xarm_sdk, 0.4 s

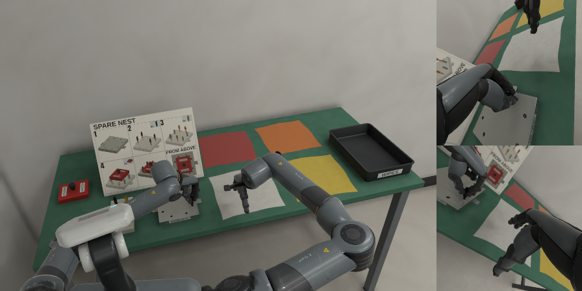R 571 -266 921, 0 0 -100, 99 17 0, 96, tips 17 -13 122, 29 106 123, 6 107 125, -18 107 121. L 628 -78 877, 0 0 -100, -84 54 1, 2, tips 17 -36 123, 24 -54 124, 6 -55 124, -14 -43 56. Base. Camera -315 -205 1778, 82 1 -58, -3 -100 -6
right.set_servo_cartesian([571.3, -265.6, 920.5, -179.9, 0.2, 99.7])
right.set_gripper_position(850)
right.move_thumb(16.8, -12.7, 121.9)
right.move_index(29.1, 106.0, 123.5)
right.move_middle(5.6, 107.0, 124.6)
right.move_ring(-18.0, 106.8, 121.1)
left.set_servo_cartesian([628.4, -78.2, 877.1, 179.7, 0.1, -122.9])
left.set_gripper_position(15)
left.move_thumb(16.9, -36.3, 122.8)
left.move_index(24.2, -54.4, 124.2)
left.move_middle(5.6, -54.6, 123.9)
left.move_ring(-13.6, -43.1, 55.9)
base.move(0.0, 0.0, 0.0)

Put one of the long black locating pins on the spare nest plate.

right.set_servo_cartesian([571.2, -265.5, 920.5, -179.9, 0.2, 99.7])
left.set_servo_cartesian([627.9, -78.1, 871.2, 179.7, 0.1, -122.8])
left.set_gripper_position(2)
left.move_thumb(17.9, -48.4, 118.9)
left.move_index(24.1, -47.8, 121.6)
left.move_middle(5.6, -48.4, 120.9)
left.move_ring(-13.5, -43.1, 55.8)
